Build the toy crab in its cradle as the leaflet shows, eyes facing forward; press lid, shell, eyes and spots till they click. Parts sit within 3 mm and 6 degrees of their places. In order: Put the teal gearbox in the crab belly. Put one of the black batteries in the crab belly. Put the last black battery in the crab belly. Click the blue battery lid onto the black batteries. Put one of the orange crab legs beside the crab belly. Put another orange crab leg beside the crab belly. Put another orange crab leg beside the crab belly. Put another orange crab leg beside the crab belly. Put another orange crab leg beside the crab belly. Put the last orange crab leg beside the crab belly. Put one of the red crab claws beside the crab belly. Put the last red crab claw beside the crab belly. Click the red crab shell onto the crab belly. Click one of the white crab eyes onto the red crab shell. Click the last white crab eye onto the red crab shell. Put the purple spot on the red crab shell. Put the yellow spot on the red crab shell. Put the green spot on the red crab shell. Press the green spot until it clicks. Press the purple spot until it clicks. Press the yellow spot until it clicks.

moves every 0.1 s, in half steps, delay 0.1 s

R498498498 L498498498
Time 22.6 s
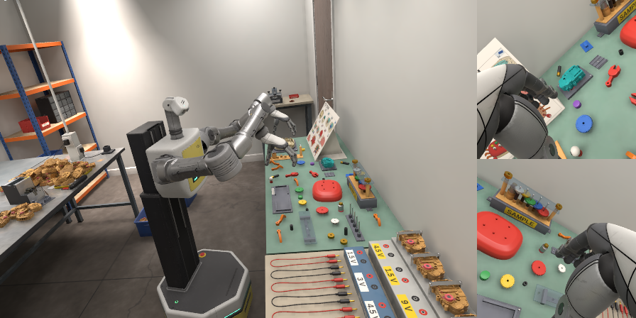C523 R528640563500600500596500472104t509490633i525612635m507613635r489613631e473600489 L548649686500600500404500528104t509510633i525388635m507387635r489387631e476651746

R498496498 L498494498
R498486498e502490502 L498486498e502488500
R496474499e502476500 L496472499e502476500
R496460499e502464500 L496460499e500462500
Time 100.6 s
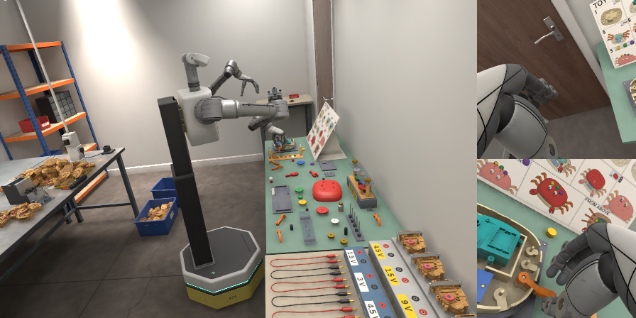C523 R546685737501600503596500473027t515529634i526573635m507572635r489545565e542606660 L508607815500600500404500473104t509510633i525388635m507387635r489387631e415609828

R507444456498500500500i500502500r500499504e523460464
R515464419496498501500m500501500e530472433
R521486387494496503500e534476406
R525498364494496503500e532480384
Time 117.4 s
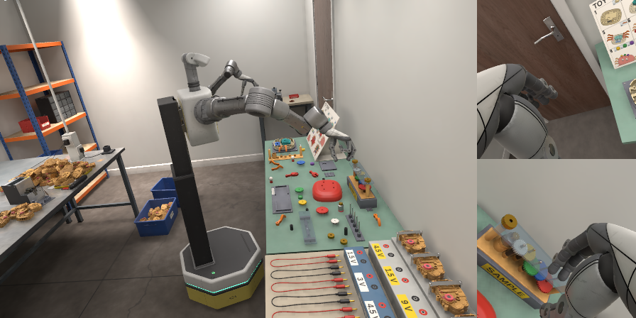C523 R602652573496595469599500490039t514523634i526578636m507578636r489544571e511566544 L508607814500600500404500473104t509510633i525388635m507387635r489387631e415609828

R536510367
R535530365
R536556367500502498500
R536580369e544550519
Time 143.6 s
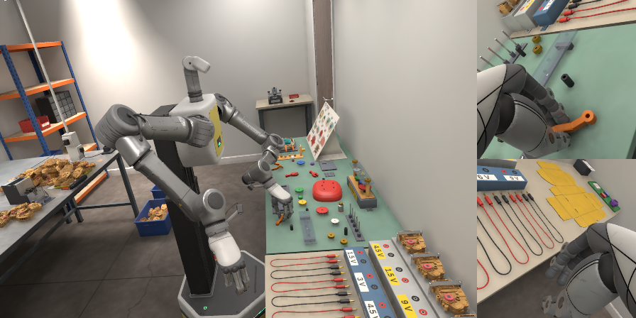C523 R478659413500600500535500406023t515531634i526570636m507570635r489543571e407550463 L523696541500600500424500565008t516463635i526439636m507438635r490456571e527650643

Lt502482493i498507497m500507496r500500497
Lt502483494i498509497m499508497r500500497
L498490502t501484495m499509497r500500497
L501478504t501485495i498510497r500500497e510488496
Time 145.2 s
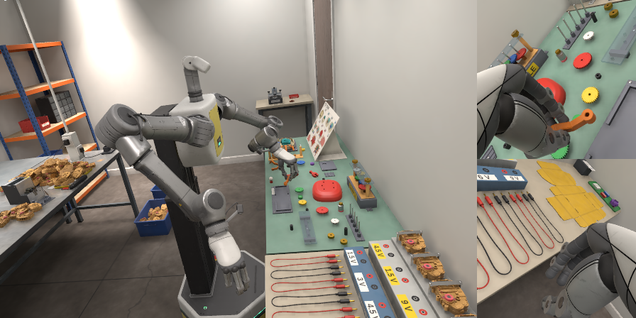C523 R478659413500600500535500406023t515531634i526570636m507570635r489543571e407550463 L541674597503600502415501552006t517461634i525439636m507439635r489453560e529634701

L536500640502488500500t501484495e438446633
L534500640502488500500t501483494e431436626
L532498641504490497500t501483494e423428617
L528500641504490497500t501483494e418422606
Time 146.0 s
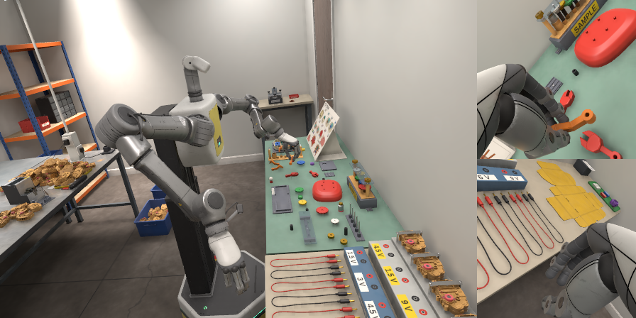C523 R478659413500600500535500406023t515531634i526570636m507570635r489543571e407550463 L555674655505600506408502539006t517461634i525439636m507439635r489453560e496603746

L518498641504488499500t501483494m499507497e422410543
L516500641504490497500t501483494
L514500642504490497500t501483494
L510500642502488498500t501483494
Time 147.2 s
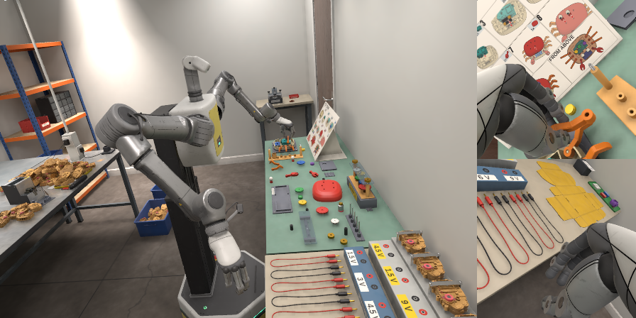C523 R478659413500600500535500406023t515531634i526570636m507570635r489543571e407550462 L561674739505599512402503517006t517461634i525439636m507439635r489453560e468569754

L494500643504490497500t500484495
L492500641504488497500t500484495
L491506637504488499500t500484494
L496512626504490499500t500484494
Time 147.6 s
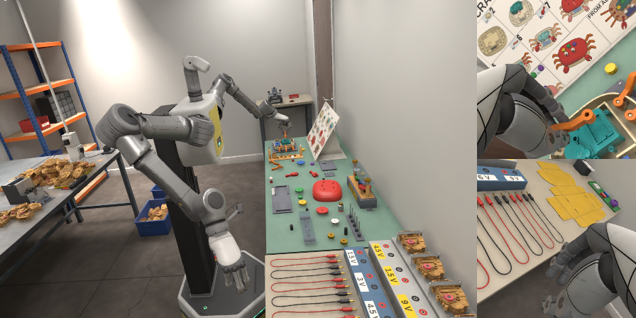C523 R478659414500600500535500406023t515531634i526570636m507570635r489543571e407550462 L560674772505599514400503509006t517461634i525439636m507439635r489453560e465574755

L497534596502492500500t500484494
L498550563502494498500t500484494e503574506
L498546529t500484494
L496530511t500484494
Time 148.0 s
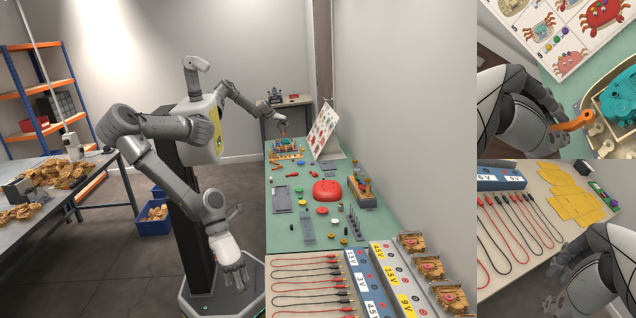C523 R478659414500600500535500406023t515531634i526570636m507570635r489543571e407550462 L559682790504599515400503504006t517461634i525439636m507439635r489453560e466587756

L500510500t500484494
L499502496502500500500t500484494
Lt500484494
Lt500484494
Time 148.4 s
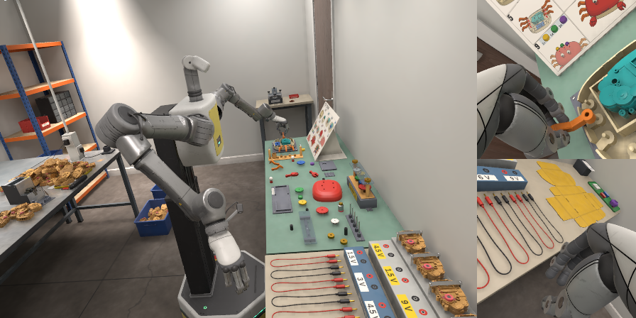C523 R478659414500600500535500406023t515531634i526570636m507570635r489543571e407550462 L559685790504599515400504504006t517461634i525439636m507439635r489453560e466589756

Lt500484495i499509497
L498498500t499484495
L500496498498502500500t499484495
L501496496496504501500t499484494
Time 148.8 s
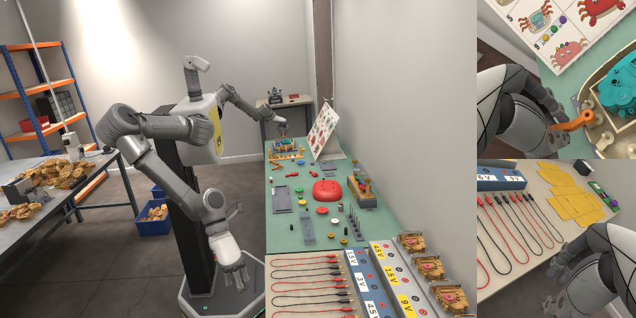C523 R478659414500600500535500406023t515531634i526570636m507570635r489543571e407550462 L559684790504599516400504504006t517461634i526439636m507439635r489453560e466589756

L504496497496506501500t499484494
L500502498t499484494
L498504498t499484494
L498506498t499484494
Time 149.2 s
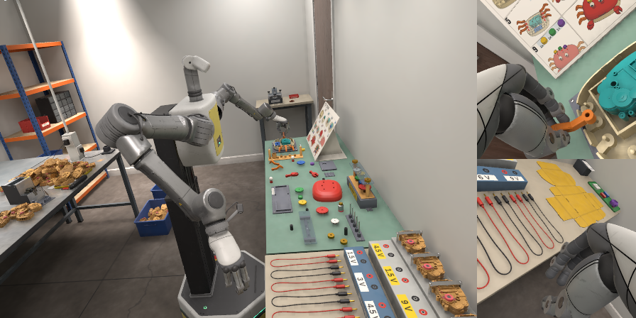C523 R478659414500600500535500406023t515531634i526570636m507570635r489543571e407550462 L560685790504599513400503507006t517461634i526439636m507439635r489453560e467590756

L498506500t499484494
L496506501t499484494
L498504500t499484494
L500504502496500501500t499484494
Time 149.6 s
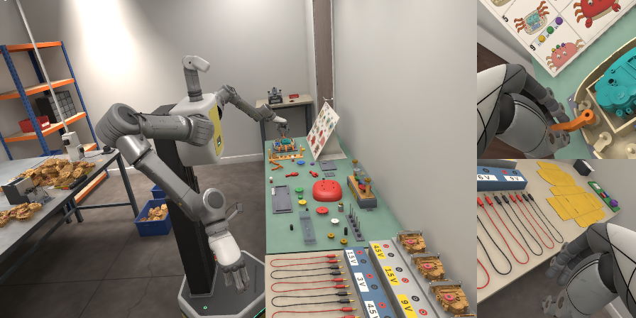C523 R478659414500600500535500406023t515531634i526570636m507570635r489543571e407550462 L560686790504599513400503507006t517461634i526439636m507439635r489453560e467591755

L503506504490500500500t499484495
L499508506486500500500t499484495
L497510505486500500500t499484495
L496512503488500502500t499484495
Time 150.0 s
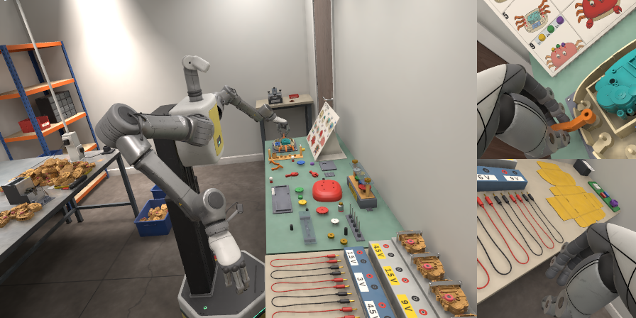C523 R478659413500600500535500406023t515531634i526570636m507570635r489543571e407550462 L560687790504600506400504507006t517461634i526439636m507438635r489453560e469595755

L498514502490500502500t499484495
L498514500492500501500t499484494
L496514499494500501500t499484494
Lt499484494m499508496
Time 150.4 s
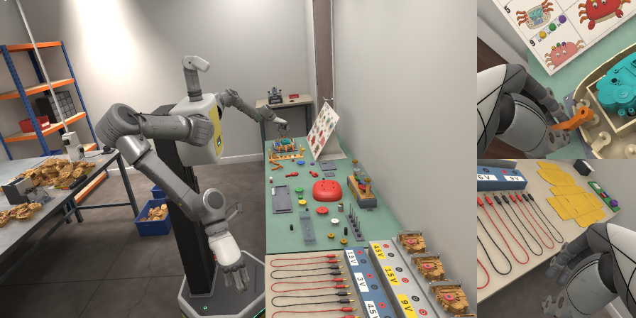C523 R478659414500600500535500406023t515531634i526570636m507570635r489543571e407550462 L560689791503600499400503506006t517460634i526439636m507438636r489453560e471598754

Lt499485495
L497504496500500500500t499485495
Lt499485495
Lt499485494
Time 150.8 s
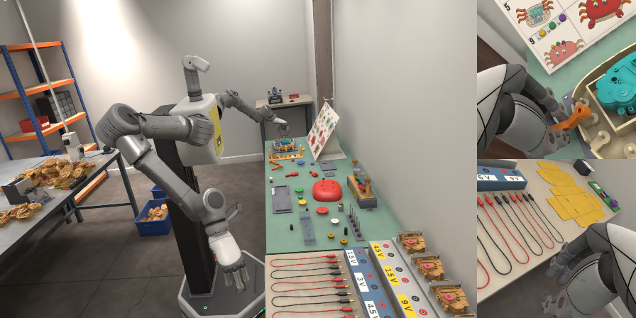C523 R478659414500600500535500406023t515531634i526570636m507570635r489543571e407550462 L560690791503600498400503506006t517461634i526439636m506438636r489453560e472599754

L497502496t499484495
L497498496t499484495
L497492496t499485495
L495486497t499484494
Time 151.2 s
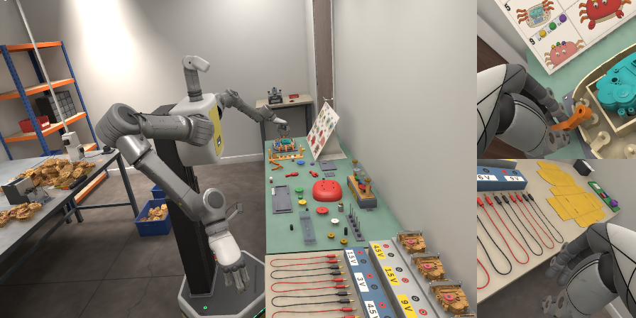C523 R478659414500600500535500406023t515531634i526570636m507570635r489543571e407550462 L560689791503600498400503506006t517461634i526439636m506438635r489453560e472598754

L496482499504500499500t499484494
L498478498508500499500t499484495
L497482496512500496500t499484495
L497488492517500495500t499484495
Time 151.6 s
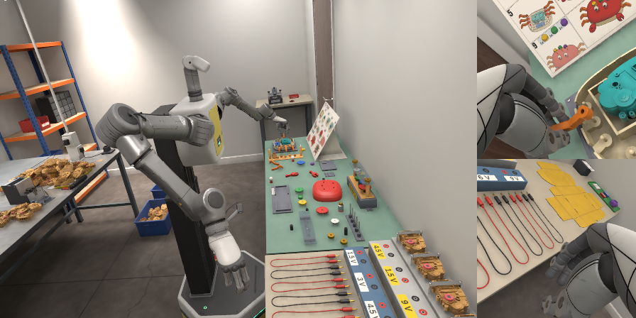C523 R478659414500600500535500406023t515531634i526570636m507570635r489543571e407550462 L560686791504600503400504506006t517461634i526439636m506439635r489453560e469594755

L497492492523500494500t499484495
L497494492528500496500t499484494i498509496
L497496492528500496500t499484494
L496498490527498494500t499484494
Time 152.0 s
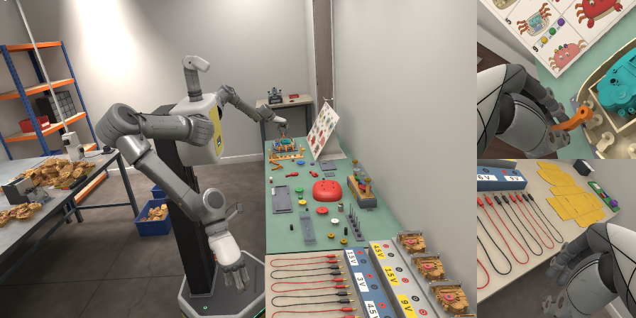C523 R478659414500600500535500406023t515531634i526570636m507570635r489543571e407550462 L560685790507598521400506507006t517461634i526439635m506439635r489453560e464590756

L497498492527498494500t499484495
L497498492525500494500t499484495m500507497
L497496494521500495500t499484495
L497498494515500496500t499484494
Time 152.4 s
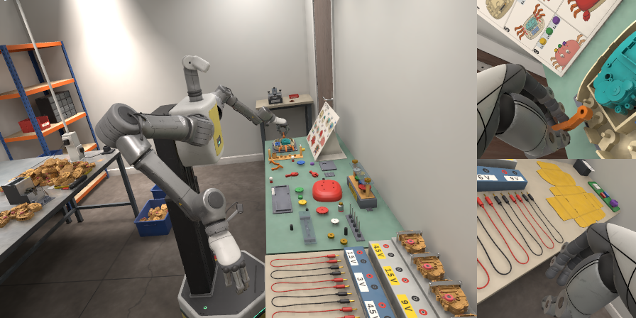C523 R478659414500600500535500406023t515531634i526570636m507570635r489543571e407550462 L560685789510593536401508507006t517461634i526439635m506439635r489453560e461591756

L497498496510500498500t499484494
Lt499484494
Lt499484495
Lt499484495
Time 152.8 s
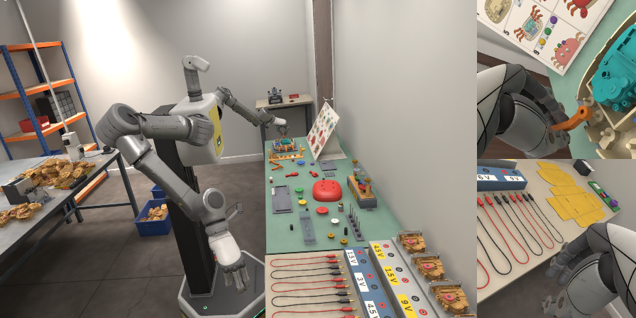C523 R478659414500600500535500406023t515531634i526570636m507570635r489543571e407550462 L560684789511590542401509508006t517461634i526439635m507439635r489453560e459592756

Lt499484495
Lt499484494
Lt499484494
L497500496t499484494
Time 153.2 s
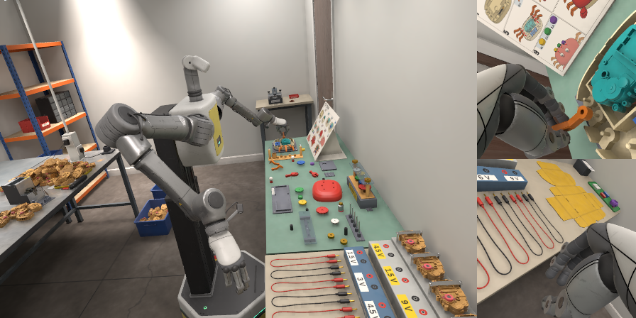C523 R478659414500600500535500406023t515531634i526570636m507570635r489543571e407550462 L560684789511590542401509508006t517461634i526439635m507439635r489453560e459592756

Lt498484495
Lt498484495
Lt498484495
Lt498484494
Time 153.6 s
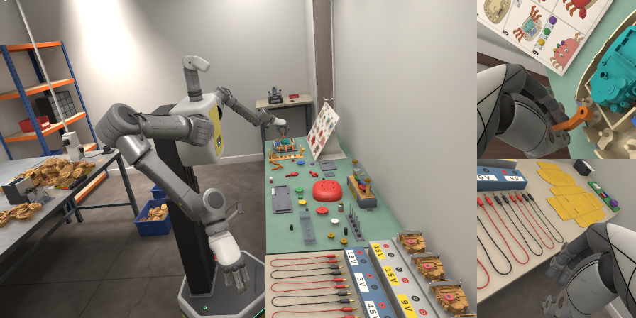C523 R478659414500600500535500406023t515531634i526570636m507570635r489543571e407550462 L560685789511590542401509508006t517461634i526439635m507439635r489453560e459592756

L500498498500498500500t498484494
L504496497501496508500t498484494
L504494499501492516500t498484494
L503494504t498484495
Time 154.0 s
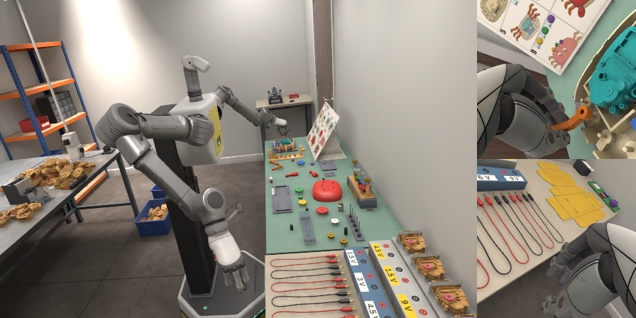C523 R478659414500600500535500406023t515531634i526570636m507570635r489543571e407550462 L560685788507590542400505506006t517461634i526439635m507439635r489453560e461591756

L498500502501496506500t498484495
L494506501t498484495
L496506501t498484494
L496506501t498484494
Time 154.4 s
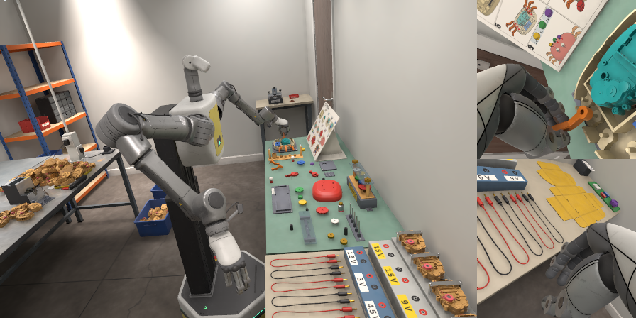C523 R478659414500600500535500406023t515531634i526570636m507570635r489543571e407550462 L560686789502591542400501503006t517461634i526439635m507439635r489453560e466586756

L498504500t498484494
L500504502496500501500t498484494
L502504502492500501500t498484494
L501506504488500500500t498484495
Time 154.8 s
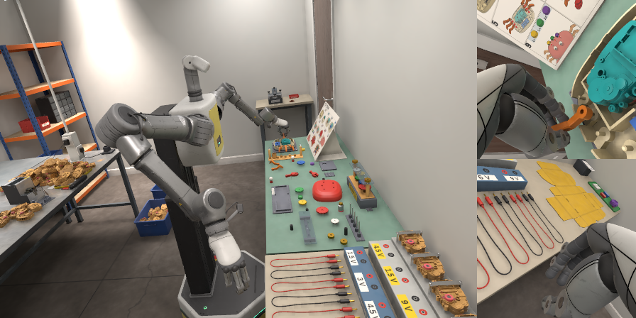C523 R478659413500600500535500406023t515531634i526570636m507570635r489543571e407550462 L560687789502591541400501503006t517461634i526439635m507439635r489453560e467587756

L497506505488500500500t498484495
L494506503t498484495
Lt498484494
Lt498484494
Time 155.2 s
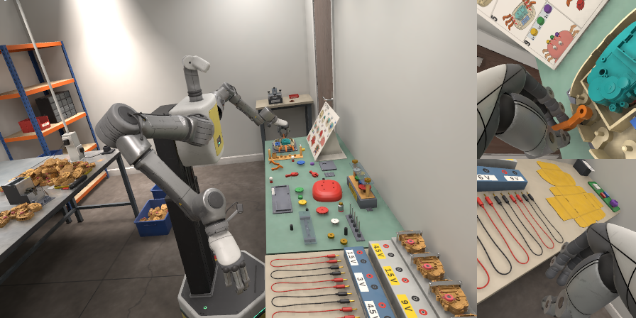C523 R478659414500600500535500406023t515531634i526570636m507570635r489543571e407550462 L560688790502594535400501503006t517461634i526439635m507439635r489453560e468588755

Lt498484494
L498498500498500500500t498484495
L498502500494500501500t498484495
L498506502490500500500t498484495
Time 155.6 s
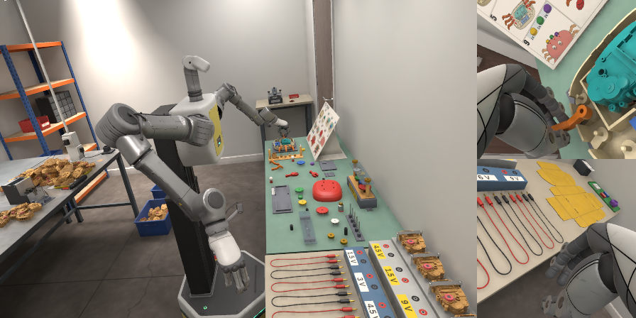C523 R478659414500600500535500406023t515531634i526570636m507570635r489543571e407550462 L560689790501594533400500503006t517461634i526439635m507439635r489453560e468588755

L498508502490500500500t498484494
L498506500492500499500t498484494
L498502500t498484494
Lt498484494
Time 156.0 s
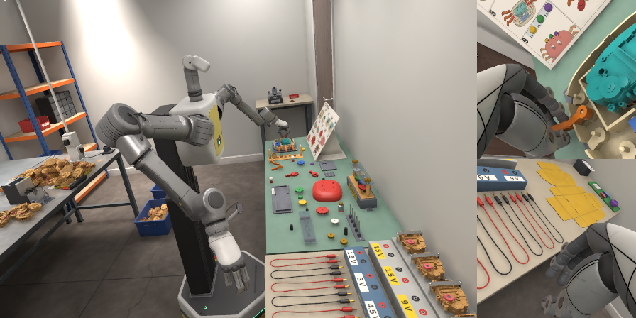C523 R478659414500600500535500406023t515531634i526570636m507570635r489543571e407550462 L560690790502596528400501503006t517461634i526439635m507439635r489453560e469589755

Lt498484495
Lt498484495
Lt498488496i499507498m500506498
Lt499496498i500502499m500502499
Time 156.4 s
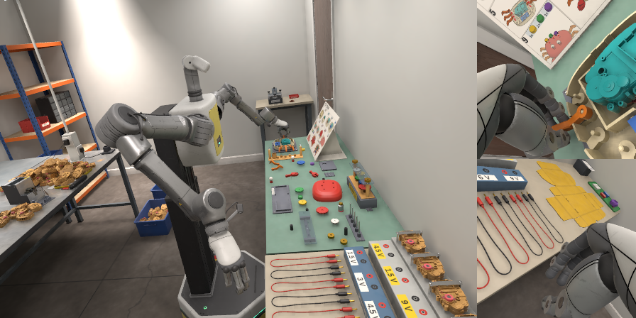C523 R478659414500600500535500406023t515531634i526570636m507570635r489543571e407550462 L560690790502596528400501503006t517461634i526439635m507439635r489453560e469590755

L498500498t500500499i500499500m500499500
Lt500501500
L498496498i500499500m500499500
Lt500501500i500499500m500499500
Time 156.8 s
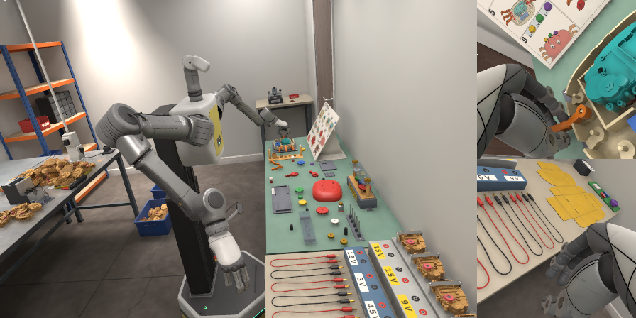C523 R478659414500600500535500406023t515531634i526570636m507570635r489543571e407550462 L560691790502596528400501503010t516463634i526437636m507437636r489453560e469590755

L500490500t500502500i500497500m500497500
L498480500t499506500i500494500m500493500r500502503
L498468500t499509500i500491500m500491500r500503506
L498452498t498511500i500489500m500489500r500503507
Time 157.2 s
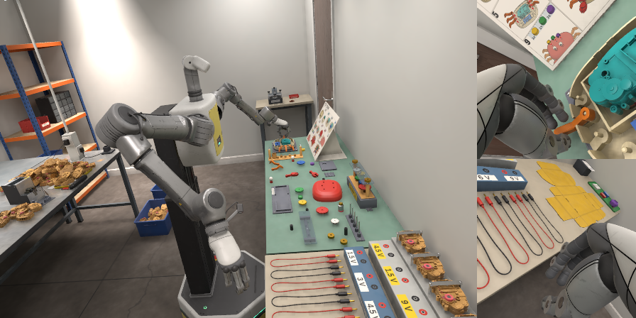C523 R478659414500600500535500406023t515531634i526570636m507570635r489543571e407550462 L560688790502596528400501503018t516467634i526433636m507432635r489454562e469588755

L497438494500502500500i499491500m500491500r500502507
L493436481498506500500t499505500r500500505
L488444461496514501500
L481466434494524501500r500500502
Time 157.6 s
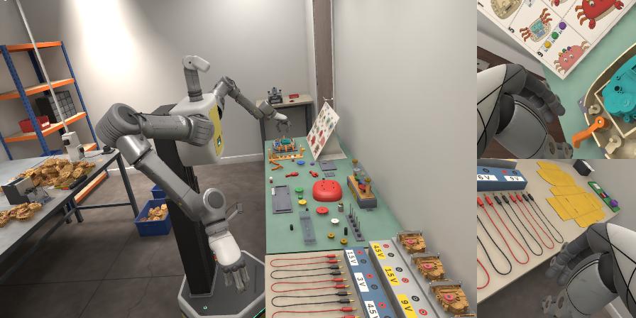C523 R478659414500600500535500406023t515531634i526570636m507570635r489543571e407550462 L559675786503596527400501508038t514476634i525422636m507422635r489456570e467575755

L476484413494530501500
L473498393492538503500
L470498377490544504500
L469498365490548504500
